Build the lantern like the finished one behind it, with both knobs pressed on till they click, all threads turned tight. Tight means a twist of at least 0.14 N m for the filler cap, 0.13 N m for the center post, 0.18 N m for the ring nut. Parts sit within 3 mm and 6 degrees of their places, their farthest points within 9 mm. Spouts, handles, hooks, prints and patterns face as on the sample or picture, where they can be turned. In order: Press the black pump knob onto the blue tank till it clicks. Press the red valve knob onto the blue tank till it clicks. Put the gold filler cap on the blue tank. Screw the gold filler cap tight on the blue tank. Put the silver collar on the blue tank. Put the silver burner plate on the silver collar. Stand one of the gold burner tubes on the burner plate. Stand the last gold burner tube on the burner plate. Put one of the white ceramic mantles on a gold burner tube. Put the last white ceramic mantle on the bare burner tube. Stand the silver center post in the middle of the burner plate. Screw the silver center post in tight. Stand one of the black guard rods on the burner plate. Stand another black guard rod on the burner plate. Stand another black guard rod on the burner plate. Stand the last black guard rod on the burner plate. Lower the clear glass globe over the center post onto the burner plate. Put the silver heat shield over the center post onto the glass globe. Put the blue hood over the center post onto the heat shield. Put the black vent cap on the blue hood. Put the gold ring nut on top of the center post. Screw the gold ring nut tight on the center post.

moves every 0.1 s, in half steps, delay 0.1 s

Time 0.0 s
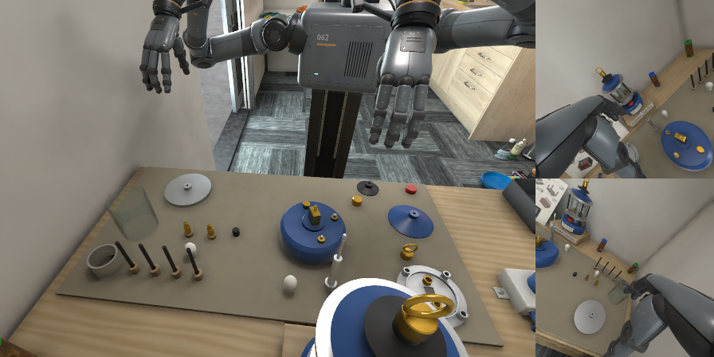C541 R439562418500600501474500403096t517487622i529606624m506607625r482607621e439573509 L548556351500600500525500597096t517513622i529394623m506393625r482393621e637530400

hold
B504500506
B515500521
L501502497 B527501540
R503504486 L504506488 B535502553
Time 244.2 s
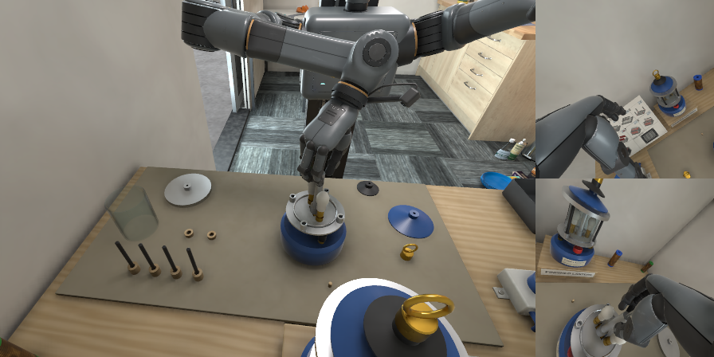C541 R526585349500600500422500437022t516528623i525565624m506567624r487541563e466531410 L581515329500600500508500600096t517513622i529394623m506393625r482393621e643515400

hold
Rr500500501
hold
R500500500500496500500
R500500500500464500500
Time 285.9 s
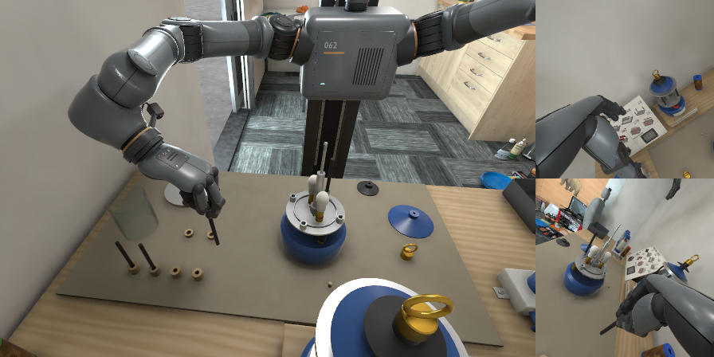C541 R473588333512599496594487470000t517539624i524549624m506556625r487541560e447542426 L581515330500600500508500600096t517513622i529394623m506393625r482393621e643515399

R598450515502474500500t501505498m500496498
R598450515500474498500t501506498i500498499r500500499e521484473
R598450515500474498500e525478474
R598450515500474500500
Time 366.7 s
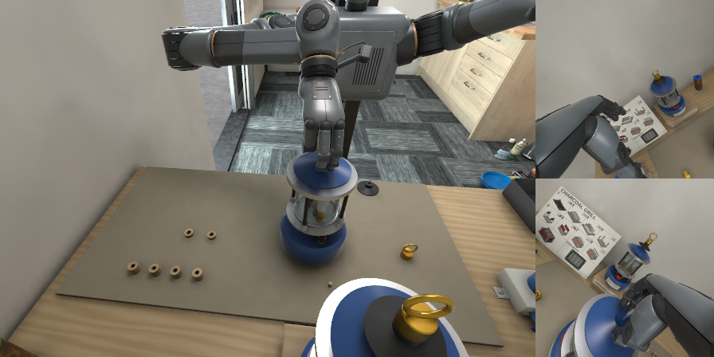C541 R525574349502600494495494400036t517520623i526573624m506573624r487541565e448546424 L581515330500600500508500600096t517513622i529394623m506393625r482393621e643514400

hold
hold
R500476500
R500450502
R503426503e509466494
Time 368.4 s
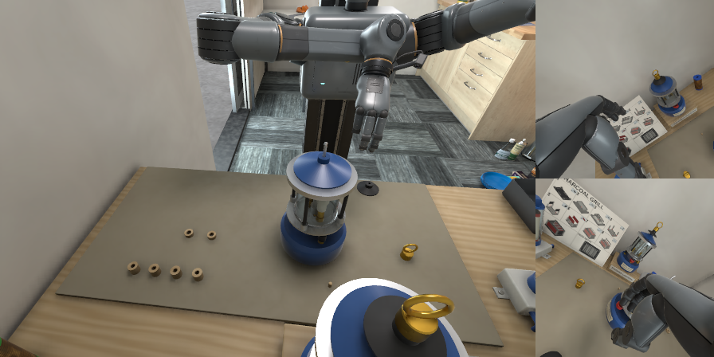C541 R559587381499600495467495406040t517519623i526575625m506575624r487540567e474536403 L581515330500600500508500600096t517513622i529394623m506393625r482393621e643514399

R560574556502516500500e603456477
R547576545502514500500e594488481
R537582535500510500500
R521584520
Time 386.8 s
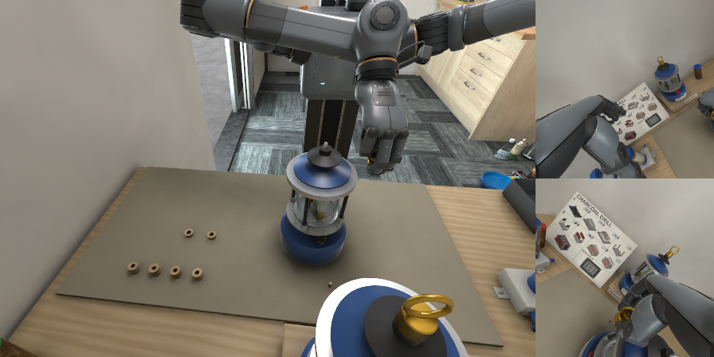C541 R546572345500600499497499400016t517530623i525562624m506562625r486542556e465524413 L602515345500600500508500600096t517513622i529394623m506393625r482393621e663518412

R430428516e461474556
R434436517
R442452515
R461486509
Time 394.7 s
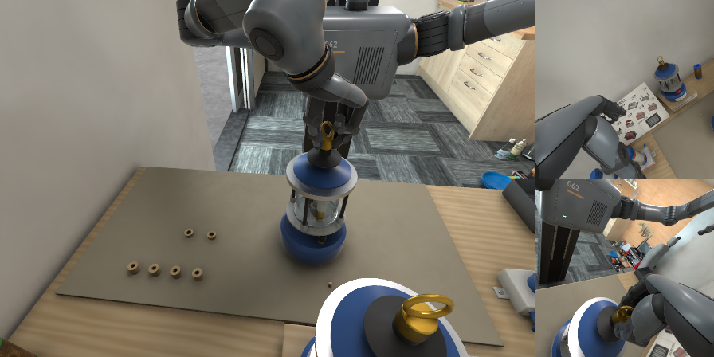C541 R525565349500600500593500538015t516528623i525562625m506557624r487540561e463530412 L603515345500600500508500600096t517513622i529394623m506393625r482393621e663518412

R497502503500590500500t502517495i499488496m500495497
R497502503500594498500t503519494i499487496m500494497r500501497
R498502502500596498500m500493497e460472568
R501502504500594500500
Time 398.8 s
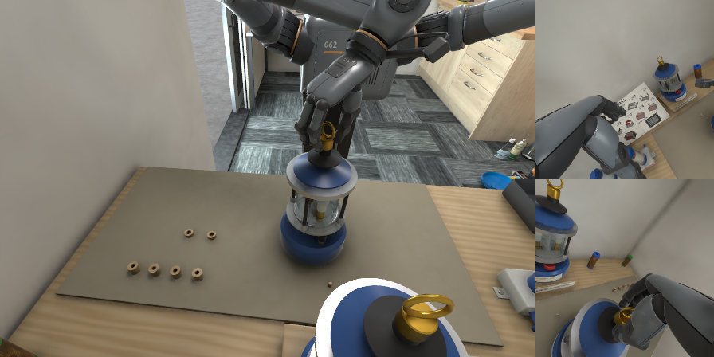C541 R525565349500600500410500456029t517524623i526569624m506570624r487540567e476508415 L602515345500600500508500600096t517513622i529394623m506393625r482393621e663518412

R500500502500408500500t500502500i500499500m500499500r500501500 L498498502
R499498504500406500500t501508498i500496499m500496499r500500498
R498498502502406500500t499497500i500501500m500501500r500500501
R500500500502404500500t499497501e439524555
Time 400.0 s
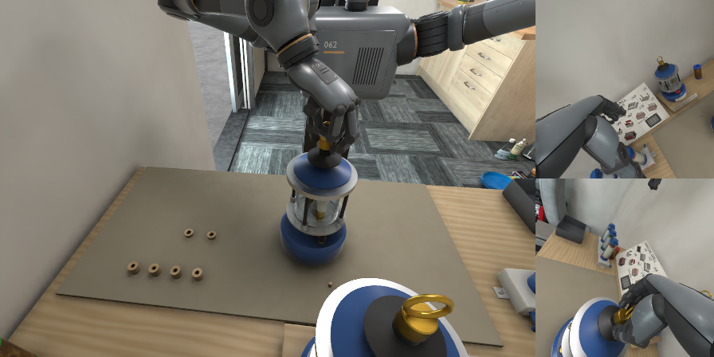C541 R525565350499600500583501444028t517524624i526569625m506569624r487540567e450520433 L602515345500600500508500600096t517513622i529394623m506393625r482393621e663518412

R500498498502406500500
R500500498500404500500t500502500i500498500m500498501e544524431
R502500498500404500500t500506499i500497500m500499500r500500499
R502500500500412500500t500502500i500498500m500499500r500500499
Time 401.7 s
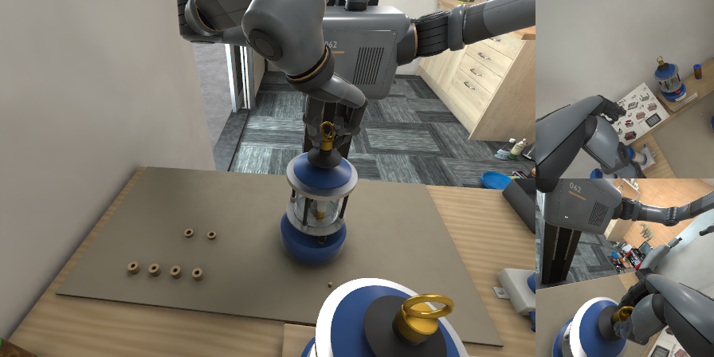C541 R525565349500600500591500542017t517530624i525564626m506562624r487540565e464528412 L602515345500600500508500600096t517513622i529394623m506393625r482393621e663518412

R502502500500506500500t502517494i499488496m500493497r500500497
R502500500498538500500t502518494r500500497
R500500500498574500500t503519494r500500497
R500502502500590498500t503521493i499487496m500494497r500500497e446476568
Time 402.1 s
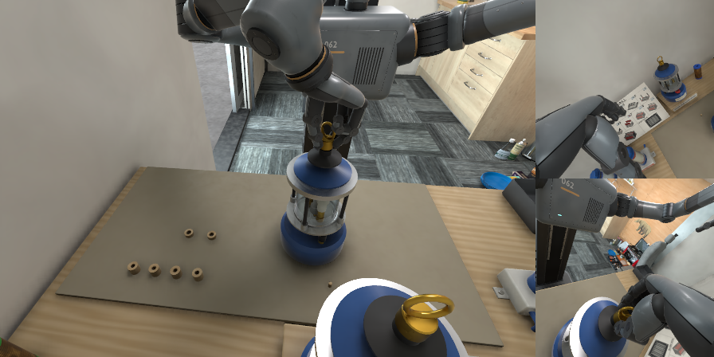C541 R525565349499600500595501532015t516530624i525563625m506560624r487540562e462528414 L602515345500600500508500600096t517513622i529394623m506393625r482393621e663518412

R500502502500594498500
R502502500500594500500r500501497
R502502500500594500500
R502502502500594498500
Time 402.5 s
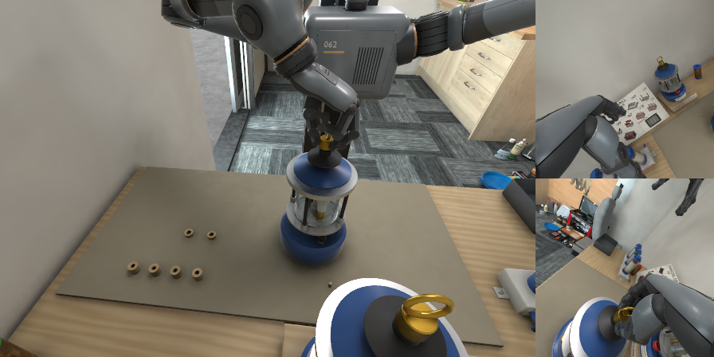C541 R525565349499600500593501464015t515531623i525563625m506561624r487541559e452523428 L602515346500600500508500600096t517513622i529394623m506393625r482393621e663518412

R502502502498592498500t504521493r500501499e494474536
R504502499500594500500
R504502499500594500500
R504502499500594500500
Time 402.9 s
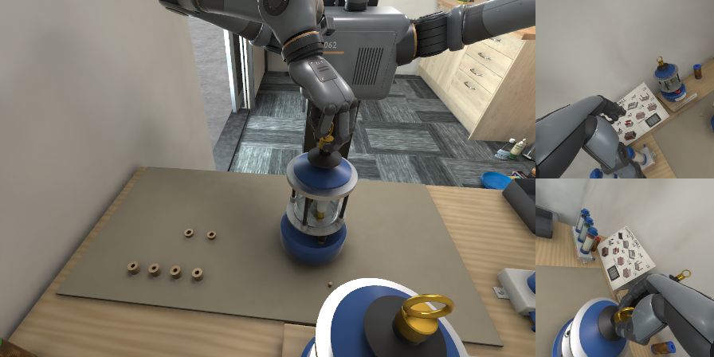C541 R525565350500600501548501412015t515531623i525563625m506561624r487542557e450518436 L602515346500600500508500600096t517513622i529394623m506393625r482393621e663518412

R504502499500596502500
R503502497500594502500t506521493r500501500e547470454
R503502497498594502500
R503502497498594502500
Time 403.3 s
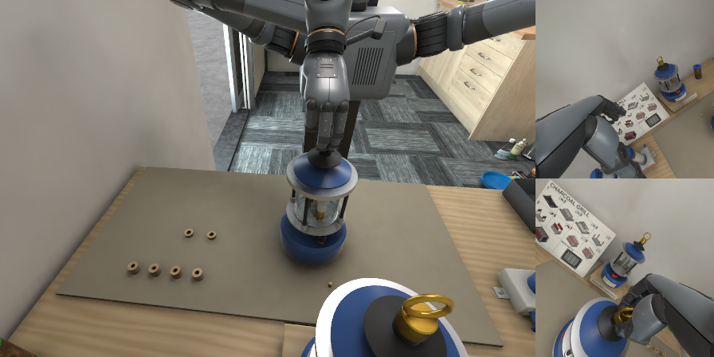C541 R525565350501600501480501402015t514531623i525563625m506561624r486542556e456513429 L602515345500600500508500600096t517513622i529394623m506393625r482393621e663518412

R503502497500596502500e576474446
R503500495502594502500
R503500495500588502500t505516496i499491497m500494498
R503500497500556502500t502505499i500497499m500498499
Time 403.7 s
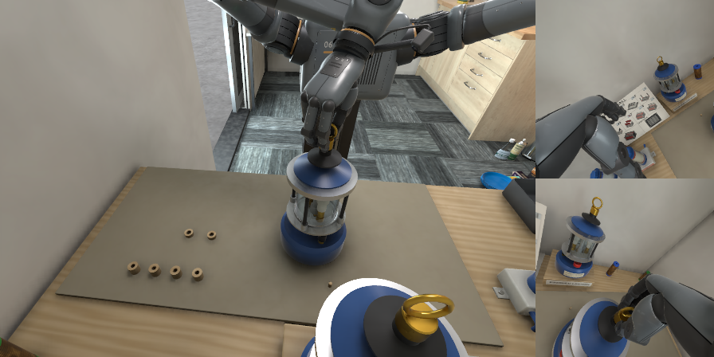C541 R525565350501600500422500437015t515531623i525563625m506561624r486543557e471508419 L602515346500600500508500600096t517513622i529394623m506393625r482393621e663518412

R502500498500520502500t500499500i500501500m500501500
Rt500499500i500501500m500501500
R502500498t500498500i500502500m500502500
R502500498502500500500t500498500i500502500m500502500
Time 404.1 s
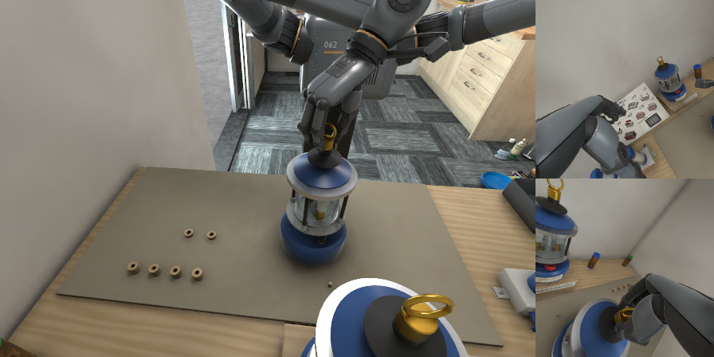C541 R526565349500600499409500459019t515529624i525564625m506563624r486543557e476507415 L602515346500600500508500600096t517513622i529394623m506393625r482393621e663518412

Rt501495500i501506500m500505500r500499501
Rt501496500i500504500m500506500r500499505
Rt502497500m500506500
Rm500502501r500499505
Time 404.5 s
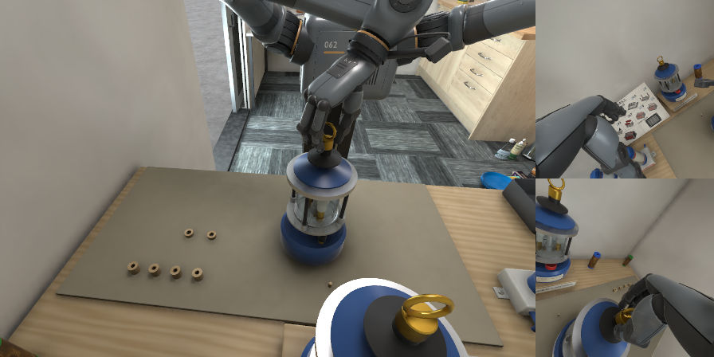C541 R526565349500600500409500459027t515525624i526569625m506568624r487542558e477508415 L602515345500600500508500600096t517513622i529394623m506393625r482393621e663518412

Rt501500500m500499500r500499505
Rm500498500
Rr500499504
hold
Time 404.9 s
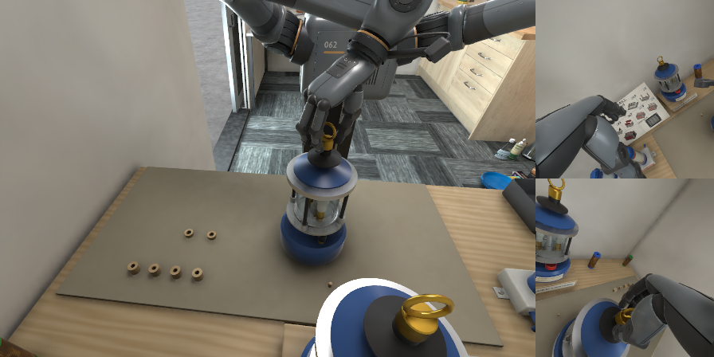C541 R526565349500600500409500459029t517524624i526569625m506570624r487541565e477508415 L602515345500600500508500600096t517513622i529394623m506393625r482393621e663518412

hold
hold
R500500502500460500500e472498521
R500500502500422500500
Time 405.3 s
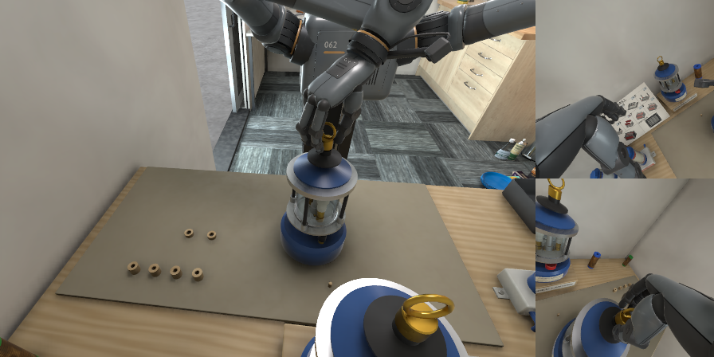C541 R526565349500600500409500459029t517524624i526569625m506569624r487540567e477508415 L602515345500600500508500600096t517513622i529394623m506393625r482393621e663518412

R497500505500408500500
R497500503500406500500e428520551
R498500502500406500500
R500500502500406500500
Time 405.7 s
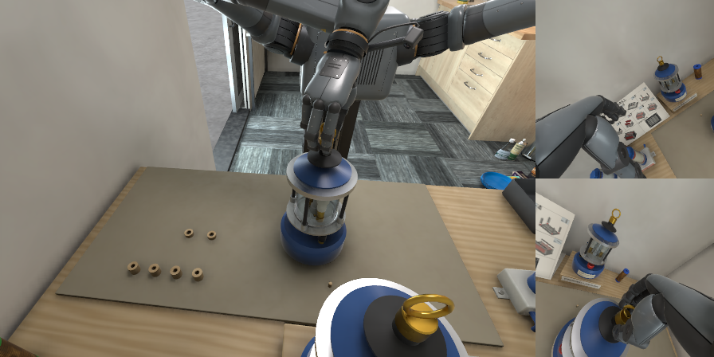C541 R526565349500600500451500413029t517524624i526569625m506569624r487540567e463510424 L602515346500600500508500600096t517513622i529394623m506393625r482393621e663518412

R500500500502406500500
R498500500502408498500e462522539
R498500500500406498500
R498500500500406498500
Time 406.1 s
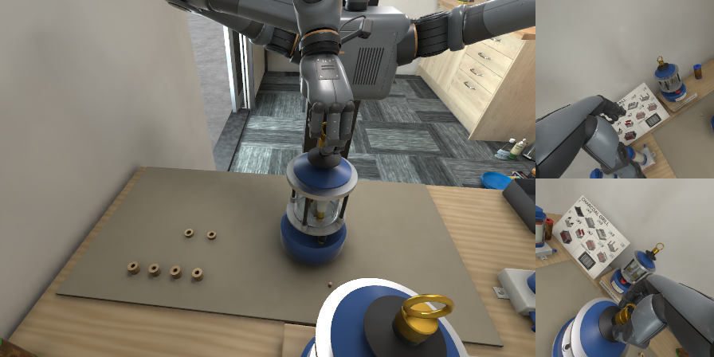C541 R526565350499600501519501402029t517524624i526569625m506569624r487540567e452516434 L602515345500600500508500600096t517513622i529394623m506393625r482393621e663518412

R498500498500406498500
R497498497500406500500
R500498498502406500500
R502500500502406500500e523520448
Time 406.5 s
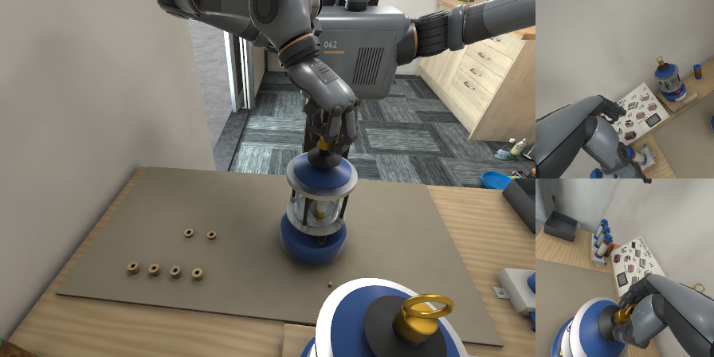C541 R525565350499600500577501437029t517524624i526569625m506569624r487540567e450520433 L602515345500600500508500600096t517513622i529394623m506393625r482393621e663518412

R502500500500404500500
R500498498500406500500t500502500i500498499m500498500
R500500498502406502500t501506499i500495499r500500499e554522430
R500500500502412502500t500502500i500498500r500500499
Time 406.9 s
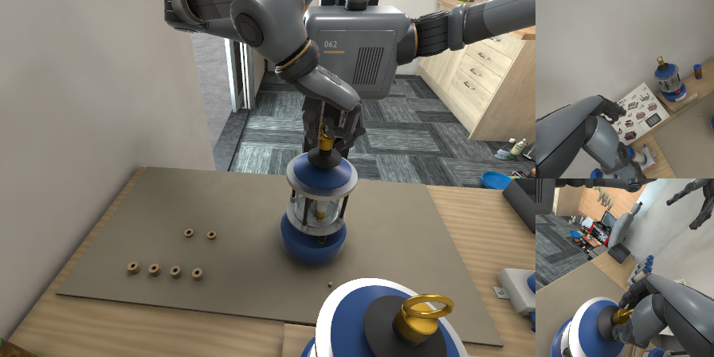C541 R525565349500600499600500502028t517525624i526569625m506569624r487540567e456526421 L602515345500600500508500600096t517513622i529394623m506393625r482393621e663518412

R502500500502444502500t500506498i500497499m500498499
Rt500499500i500501500m500499500r500500501
Rr500500501
R498498502500500500500t500497501m500499501
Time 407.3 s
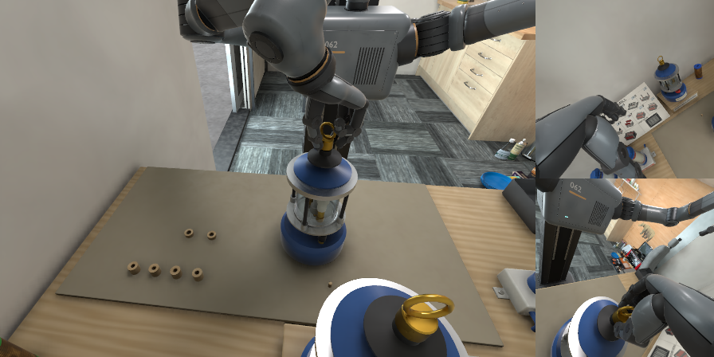C541 R525565349500600500590500543022t517528623i525566624m506566624r487540566e464528412 L603516345500600500508500600096t517513622i529394623m506393625r482393621e663518412

Rm500496500
Rm500495500
Rm500495500
Rm500495500
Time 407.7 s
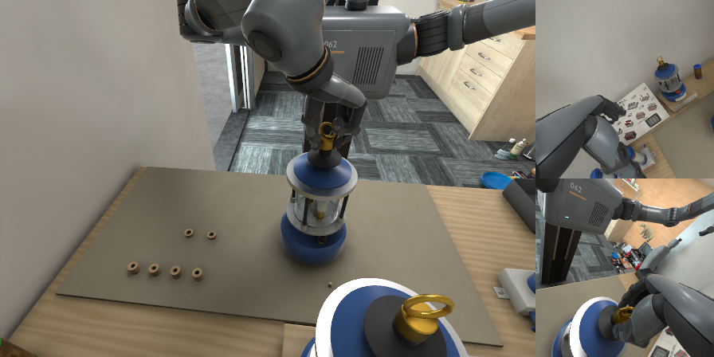C541 R525565349500600500590500543023t517526624i525567625m506563624r487540567e464528412 L602515345500600500508500600096t517513622i529394623m506393625r482393621e663518412

Rm500495500
Rm500495500
Rt500508498i500497499m500497498r500500499
R498502500t501515496i499494498m500495496r500500497
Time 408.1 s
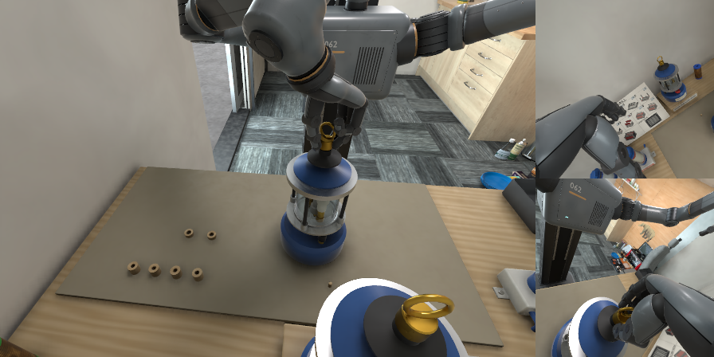C541 R525565349500600500590500543021t517526624i525567625m506559625r487540567e464528412 L602515345500600500508500600096t517513622i529394623m506393625r482393621e663518412

Rt502520494i499491498m500492495
Rt501511497i500495499m500495497r500500497
Rm500494498r500500497
R500500502498506500500t501511498i500494499r500500497
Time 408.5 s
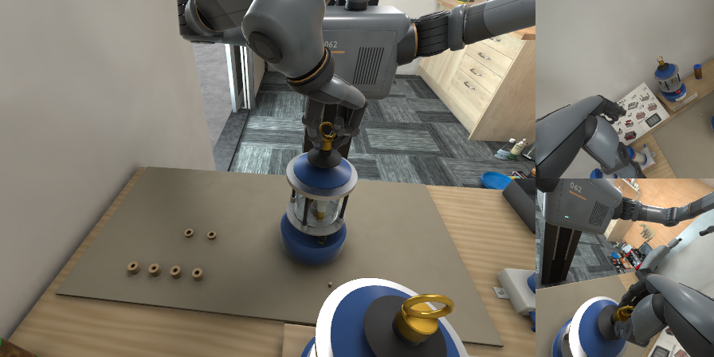C541 R525565349500600501590500543015t517530623i525565624m506559624r487540563e464528412 L602515345500600500508500600096t517513622i529394623m506393625r482393621e663518412

R500500502498540500500t501510498i500495499r500500497
R498500502500574500500m500495498r500500497e451482554
R499500504500590500500t502512497i500495499
R499500504500594498500t503513496i500494498m500494497r500501497
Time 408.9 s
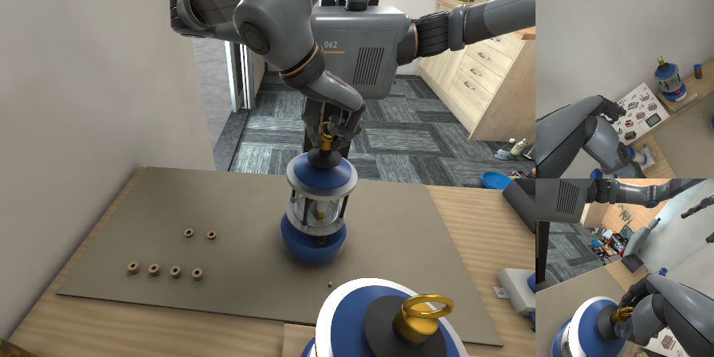C541 R525565349499600500600501507015t516530623i525565624m506558624r487540560e459526417 L602515345500600500508500600096t517513622i529394623m506393625r482393621e663518412

R501500504500594498500t503515495i499493498m500493497e462472568
R501500504500594498500t503516495
R503500505500594500500t503517495i499491498m500491497r500501499
R505502505498594500500
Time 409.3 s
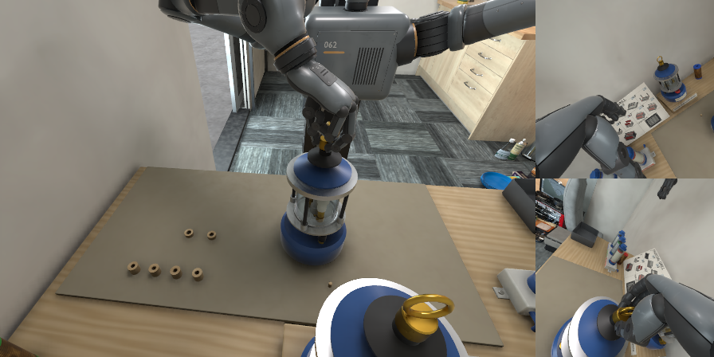C541 R524565349500600501581501441014t516531623i525565624m506558624r487541557e451521431 L602515345500600500508500600096t517513622i529394623m506393625r482393621e663518412

R505502505498594500500e502476518
R507502505500594498500
R507502503500594498500
R506502501498594500500e536474467
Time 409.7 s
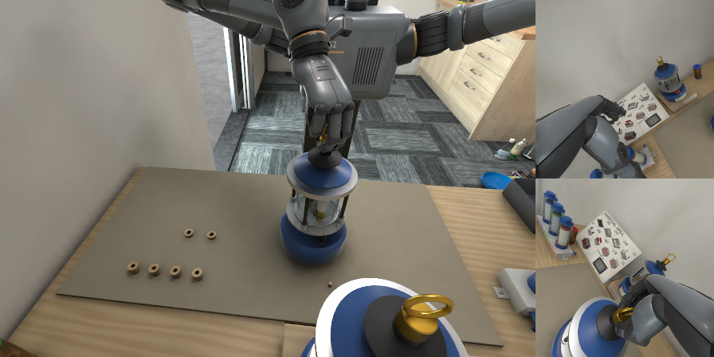C541 R524565349500600501523501403014t515531623i525564624m506558624r487542557e451516435 L602515345500600500508500600096t517513622i529394623m506393625r482393621e663518412

R508502500498594502500
R508502500500594502500t505518494r500501500
R508502498500594500500e568470448
R507502496498594500500e577470450
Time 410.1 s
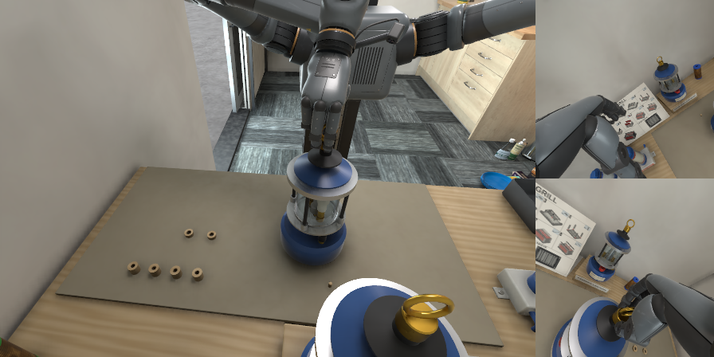C541 R525565350500600500455501411014t516530623i525564624m506558624r486543557e459511427 L602515346500600500508500600096t517513622i529394623m506393625r482393621e663518412

R507502494500594502500e581478449
R505502495500588502500t503513496i499494498m500494497e576486454
R505502495500556502500t501505499i500498499m500498499
Rt500499500i500501500m500501500
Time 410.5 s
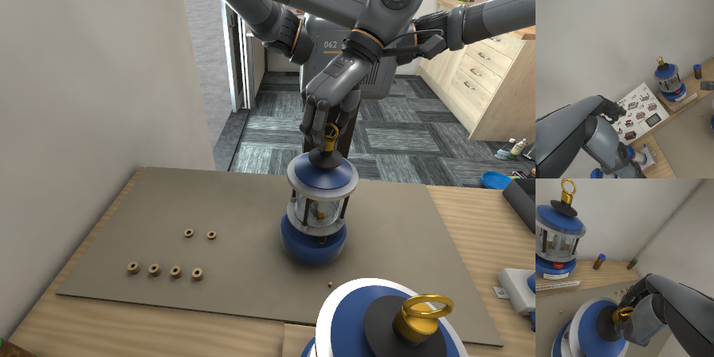C541 R525565350500600500411500455014t516530623i525564624m506558624r486543557e475506417 L602515346500600500508500600096t517513622i529394623m506393625r482393621e663518412

R502502498500504500500t500499500i500501500m500501500
Rt501498500i500502500m500501500
Rt501498500i500502500m500501499
Rt501496500i500505500m500505499r500499501
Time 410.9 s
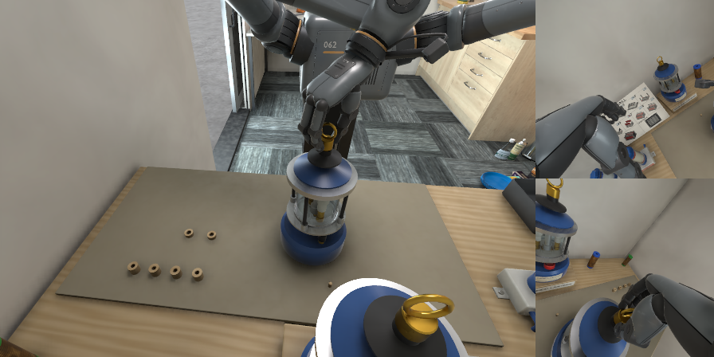C541 R525566350500600500409500459019t515528623i525566624m506561625r486543557e477506416 L602515346500600500508500600096t517513622i529394623m506393625r482393621e663518412

Rt501495500i500503500m500509499r500499505
Rt501497500m500509499r500497507
Rt501500500m500506500r500498507
Rm500501500r500499505
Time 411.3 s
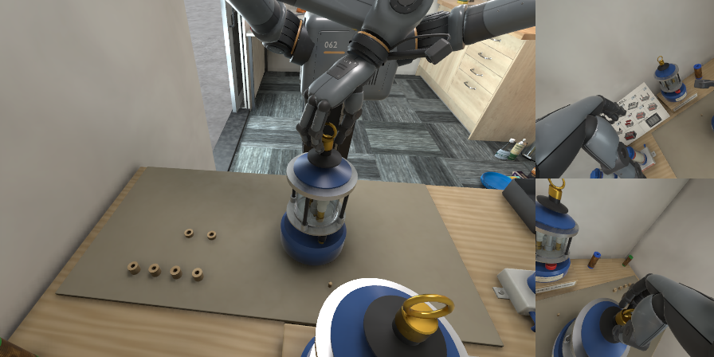C541 R526566349500600500409500459030t517523623i526569624m506570624r487541562e478506416 L603515345500600500508500600096t517513622i529394623m506393625r482393621e663518412

Rm500498501r500500503
hold
Rr500500501
hold
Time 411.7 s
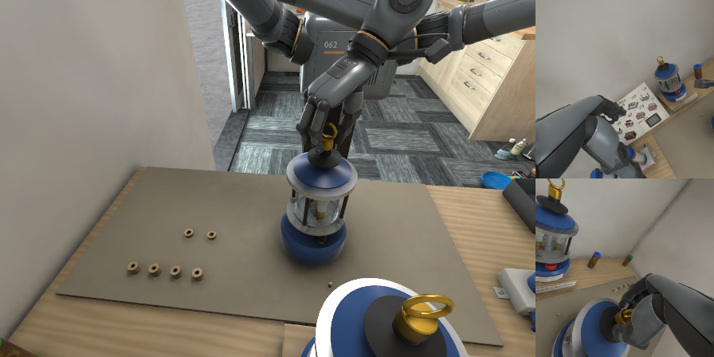C541 R526566349500600500409500459028t517525623i526569624m506569625r487540566e478506416 L602515345500600500508500600096t517513622i529394623m506393625r482393621e663518412

hold
hold
hold
hold
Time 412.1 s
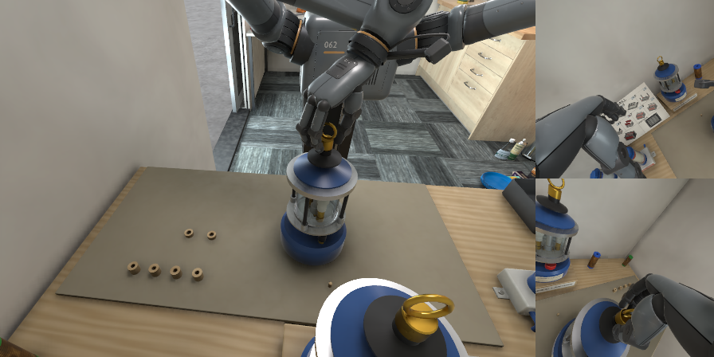C541 R526566349500600500409500459028t517525623i526569624m506569625r487540567e478506416 L602515345500600500508500600096t517513622i529394623m506393625r482393621e663518412

R500500500500494500500
R500500500500460500500
R500500502500426500500
R499498504500410500500
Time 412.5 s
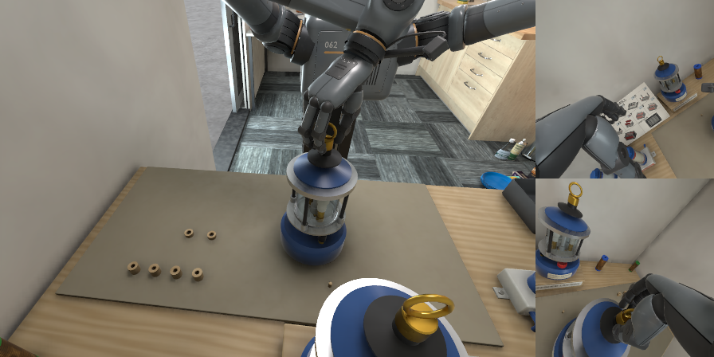C541 R526566349500600500419500442028t517525623i526569624m506569625r487540567e475506417 L603515345500600500508500600096t517513622i529394623m506393625r482393621e663518412

R497500503502406500500e428520551
R498500502502406500500
R500500502500406498500
R500500500500406498500
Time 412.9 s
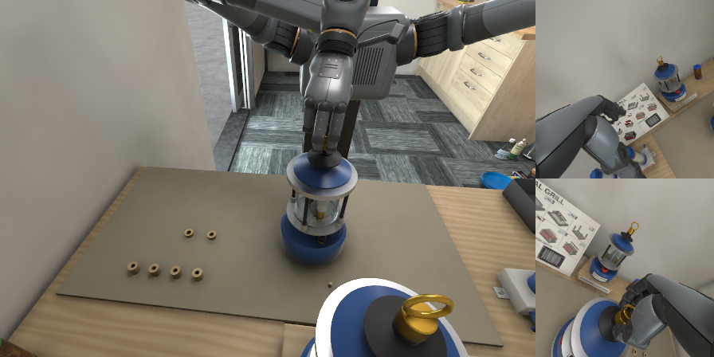C541 R526565350499600501476501403028t517525623i526569624m506569625r487540567e460511427 L602515345500600500508500600096t517513622i529394623m506393625r482393621e663518412

R498500500500408500500e460522540
R498500500500406498500 L500500500
R498500498502406498500
R498500498502406500500
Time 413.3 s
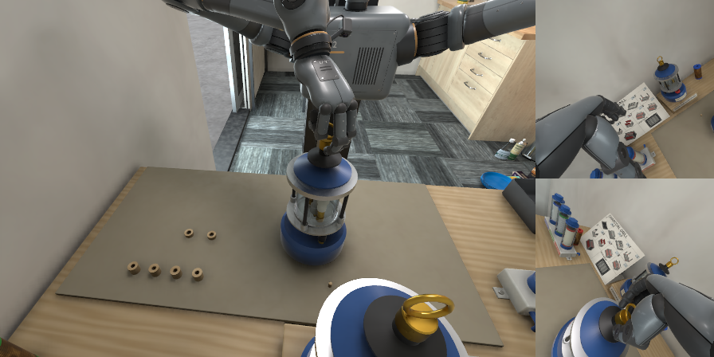C541 R525566350499600500544500410028t517525623i526569624m506569625r487540567e451516435 L602515345500600500508500600096t517513622i529394623m506393625r482393621e663518412

R499498496500406500500
R500500498500406498500e514518462
R500500500502406500500
R500498500502406500500
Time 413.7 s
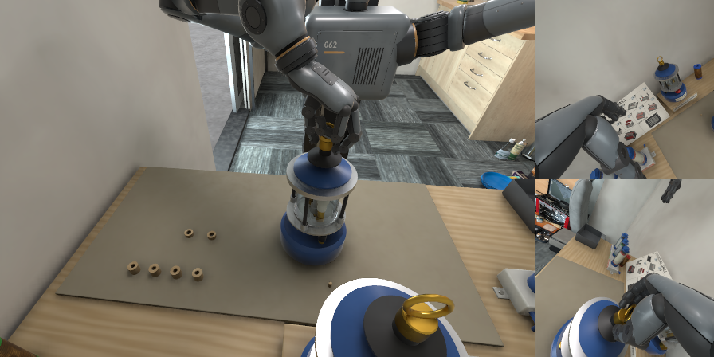C541 R525566349500600500592500460028t517525623i526569624m506569625r487540567e451521431 L602515345500600500508500600096t517513622i529394623m506393625r482393621e663518412

R502500498502406500500t500501501i500498501m500498500
R502502498500406502500t500501500i500499500e554522428
R500502500500412502500t500508498i500496499m500495498r500500498
R500500500502444502500t500502500i500498500m500499500r500500501
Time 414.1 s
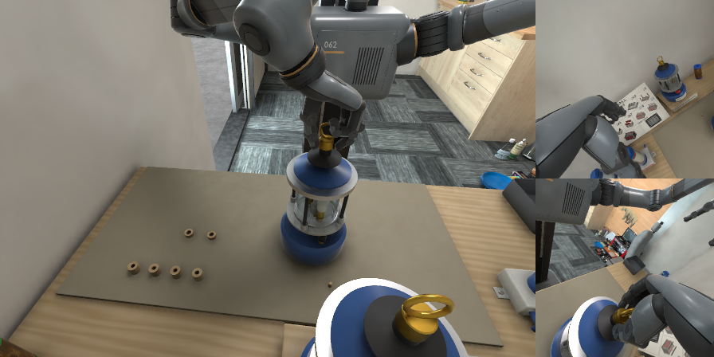C541 R525565349500600499596500528026t517525623i525568625m506567625r487540567e459526417 L602515345500600500508500600096t517513622i529394623m506393625r482393621e663518412

Ri500500501r500500501
R500498502500496502500i500501501m500501501r500500501
Rt501508499i500496499m500495499r500500498
Rt501516495i499491497m500491497r500500497
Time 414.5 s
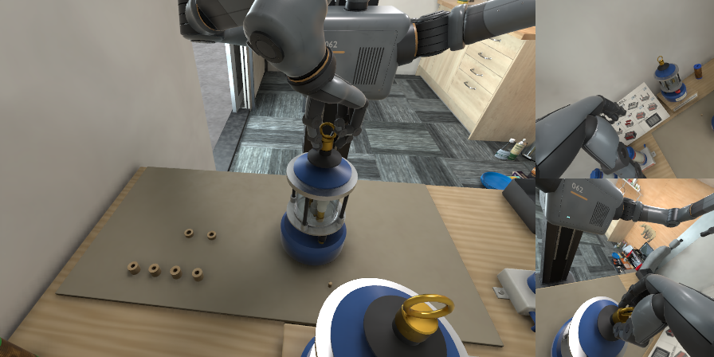C541 R525565349500600500590500544023t517527624i525567625m506566625r487540567e465528411 L602515345500600500508500600096t517513622i529394623m506393625r482393621e663518412

R500502500t500499500i499494500m500496500r500500501
Ri500501500m500500501r500500502
Rt501506499i500497499m500500501r500500501
Rt501516496i500494498m500496498r500500497
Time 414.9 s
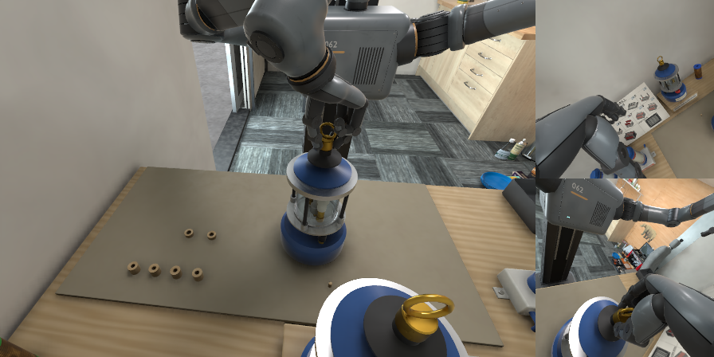C541 R525565349500600500590500544019t517528623i525565625m506562624r487540567e465528412 L602515345500600500508500600096t517513622i529394623m506393625r482393621e663518412

Rt502521494i499491498m500493497
Rt502518494i499491497m500494497r500500497
R500498502500508500500t502518494i499489497m500493497r500500497
R502498502500540500500r500500497e472488531
